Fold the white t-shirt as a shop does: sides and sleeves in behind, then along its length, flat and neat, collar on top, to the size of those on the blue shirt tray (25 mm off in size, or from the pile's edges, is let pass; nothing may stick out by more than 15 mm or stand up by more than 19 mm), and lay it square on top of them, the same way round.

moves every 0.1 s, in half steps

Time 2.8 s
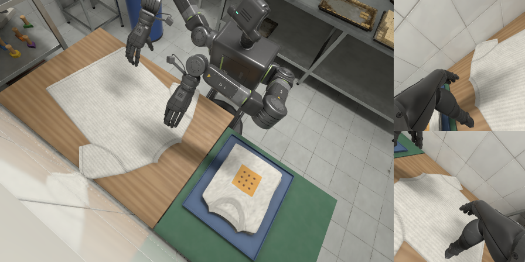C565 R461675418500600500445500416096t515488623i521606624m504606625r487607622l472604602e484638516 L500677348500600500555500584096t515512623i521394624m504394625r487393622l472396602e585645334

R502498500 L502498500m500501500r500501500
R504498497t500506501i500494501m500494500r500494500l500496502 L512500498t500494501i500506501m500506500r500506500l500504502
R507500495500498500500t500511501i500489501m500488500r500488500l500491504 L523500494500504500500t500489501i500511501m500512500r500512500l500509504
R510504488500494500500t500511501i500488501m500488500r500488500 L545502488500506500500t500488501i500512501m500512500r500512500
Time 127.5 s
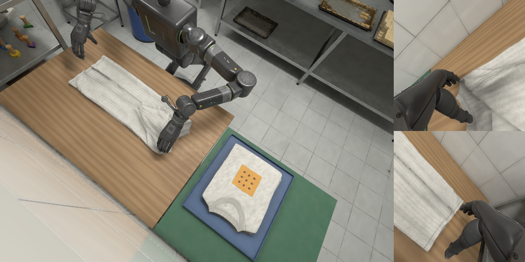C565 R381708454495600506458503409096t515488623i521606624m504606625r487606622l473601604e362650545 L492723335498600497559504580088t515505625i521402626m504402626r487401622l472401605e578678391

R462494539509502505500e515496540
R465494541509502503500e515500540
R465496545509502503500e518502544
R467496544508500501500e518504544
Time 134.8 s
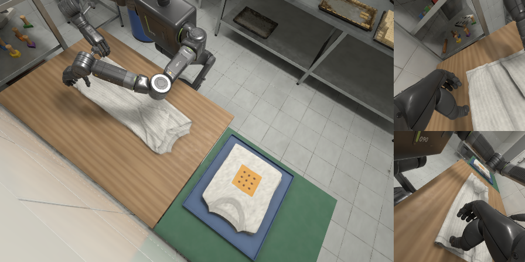C565 R398712459503600499581497442051t515514624i521580625m504580625r488581622l473583609e357679544 L384709400498600501595503468051t515487624i521420626m504420625r488419622l472417609e482681381

R504506499 L439502543500528502500
R504514499 L439516543500526502500
R502520502 L439530543500524502500
R502526502 L448542538500522500500e443498555
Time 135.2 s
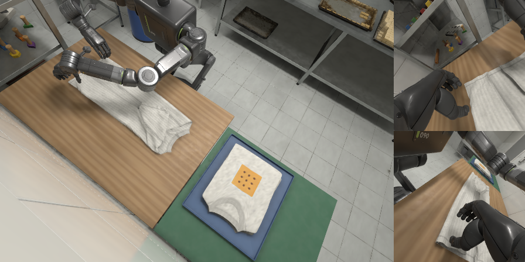C565 R398715458503600499581497442051t515514624i521580625m504580625r488581622l473583609e357680544 L372712408497600502588503452051t515487624i521420626m504420625r488419622l472417609e468682391

R502530502 L459546532498522500500e453490547
R504532499 L476542516498516502500e471490530
R504530499 L491538508500510502500e486500515
R502526500 L500528500e497502505
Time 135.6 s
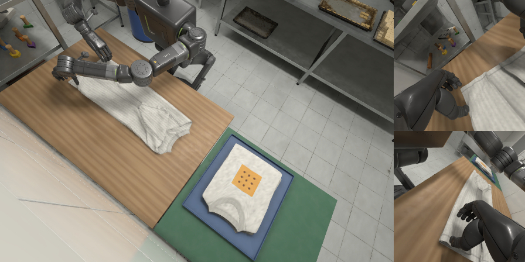C565 R398721458503600499581497442051t515514624i521580625m504580625r488581622l473583609e358681545 L365721413497600502581503442052t515487624i521420626m504420625r488419622l472417609e462681397

R502526502 L504526499e498504502
R502520502 L504520501e500502500
R502516500 L504514499
L502506502
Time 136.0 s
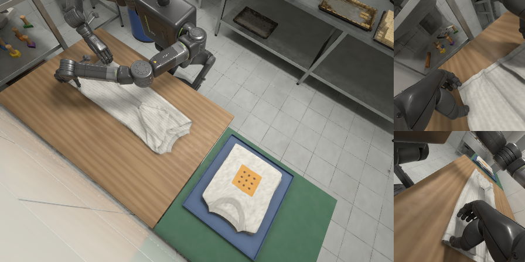C565 R398726459503600499581497442051t515514624i521580625m504580625r488581622l473583609e358683545 L365726413497600502581503442052t515487624i521420626m504420625r488419622l472417609e462681397

hold
hold
R504498501
hold
hold
